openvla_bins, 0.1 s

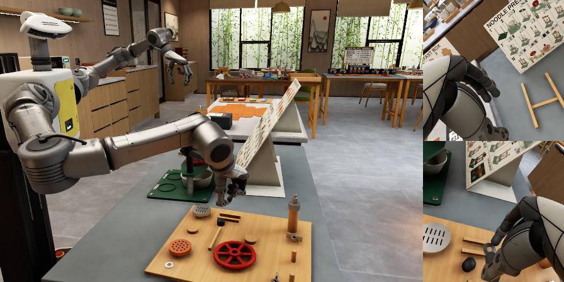R 43 171 860, -7 94 33, 60 -23 76, 3, tips 18 38 123, 18 67 124, 7 47 73, -11 44 65. L -156 -287 1497, 1 96 29, -98 -5 20, 49, tips 13 -18 134, 25 -83 136, 7 -84 135, -11 -43 71. Base. Camera 492, -1 -96 -29

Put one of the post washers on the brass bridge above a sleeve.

128 122 131 128 128 128 0 128 128 128 128 128 128 128 128 128 128 128 128 128 128 128 128 128 128 119 128 128 128 128 128 128 128 128 128 128 128 128 128 128 128
